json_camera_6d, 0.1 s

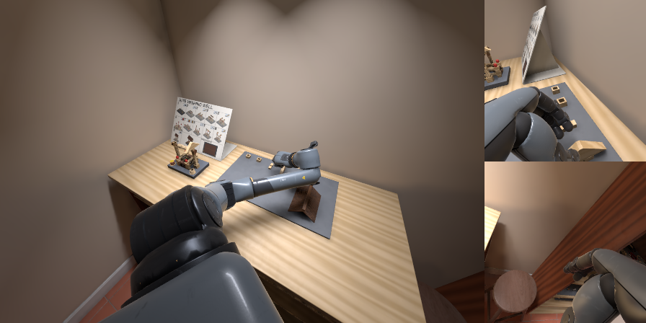R 562 250 103, 0 78 63, 87 -32 39, 96, tips 17 -13 122, 29 106 123, 6 107 125, -18 107 121. L 210 10 815, 23 39 89, 84 38 -38, 24, tips 16 -26 124, 25 -67 125, 6 -67 125, -13 -40 66. Base. Head 60 39. Camera 1399, 0 -78 -63
{"right": {"position": [0.562, 0.250, 0.103], "rotation": [-0.501, -0.546, 0.672, 0.865, -0.316, 0.389], "gripper": 0.096, "thumb": [0.017, -0.013, 0.122], "index": [0.029, 0.106, 0.123], "middle": [0.006, 0.107, 0.125], "ring": [-0.018, 0.107, 0.121]}, "left": {"position": [0.210, 0.010, 0.815], "rotation": [0.484, -0.841, 0.243, 0.844, 0.375, -0.384], "gripper": 0.024, "thumb": [0.016, -0.026, 0.124], "index": [0.025, -0.067, 0.125], "middle": [0.006, -0.067, 0.125], "ring": [-0.013, -0.040, 0.066]}, "base": [0.000, 0.000, 0.000], "head": [1.046, 0.682]}

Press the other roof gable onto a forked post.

{"right": {"position": [0.562, 0.250, 0.104], "rotation": [-0.501, -0.545, 0.672, 0.865, -0.316, 0.389], "gripper": 0.096, "thumb": [0.017, -0.013, 0.122], "index": [0.029, 0.106, 0.124], "middle": [0.006, 0.107, 0.125], "ring": [-0.018, 0.107, 0.121]}, "left": {"position": [0.217, 0.013, 0.833], "rotation": [0.486, -0.841, 0.237, 0.839, 0.374, -0.394], "gripper": 0.024, "thumb": [0.016, -0.026, 0.124], "index": [0.026, -0.067, 0.125], "middle": [0.006, -0.068, 0.125], "ring": [-0.013, -0.040, 0.066]}, "base": [0.000, 0.000, 0.000], "head": [1.045, 0.682]}
